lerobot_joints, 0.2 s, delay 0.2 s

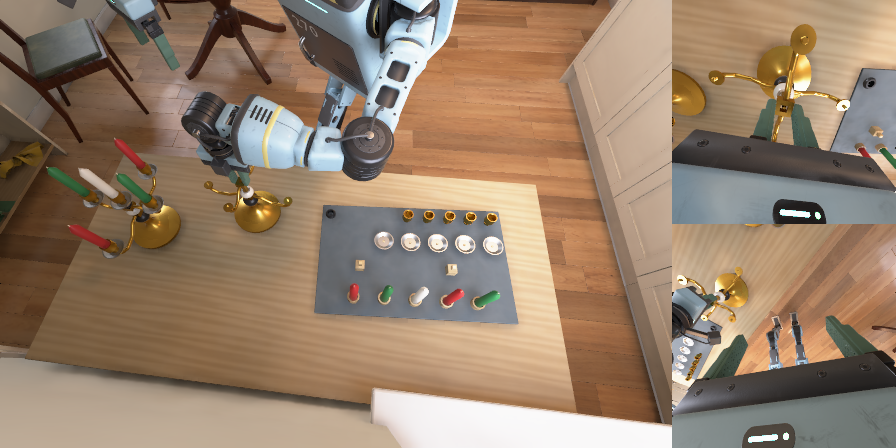R joints 125 21 -71 85 -79 114 -111, 490 -93 404, 0 0 -100, 0 -100 0, 110. L joints 103 28 -78 91 81 -98 -88, 529 130 184, 1 1 -100, -50 86 0, 23. Torso joints 443. Base. Camera 659 614 837, -29 -31 -91, -69 72 -3
{"right_j1.pos": 125.5, "right_j2.pos": 20.6, "right_j3.pos": -70.8, "right_j4.pos": 85.3, "right_j5.pos": -78.8, "right_j6.pos": 114.2, "right_j7.pos": -110.8, "right_grip.pos": 100, "left_j1.pos": 103.1, "left_j2.pos": 28.1, "left_j3.pos": -77.9, "left_j4.pos": 91.4, "left_j5.pos": 81.1, "left_j6.pos": -98.0, "left_j7.pos": -88.1, "left_grip.pos": 21, "t1.pos": 442.6, "forward.pos": 0.0, "left.pos": 0.0, "turn_left.pos": 0.0}

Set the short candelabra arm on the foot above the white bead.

{"right_j1.pos": 125.5, "right_j2.pos": 20.6, "right_j3.pos": -70.8, "right_j4.pos": 85.3, "right_j5.pos": -78.8, "right_j6.pos": 114.2, "right_j7.pos": -110.8, "right_grip.pos": 100, "left_j1.pos": 101.1, "left_j2.pos": 28.2, "left_j3.pos": -78.8, "left_j4.pos": 91.2, "left_j5.pos": 79.3, "left_j6.pos": -96.2, "left_j7.pos": -88.3, "left_grip.pos": 9, "t1.pos": 442.7, "forward.pos": 0.1, "left.pos": 0.0, "turn_left.pos": 0.0}
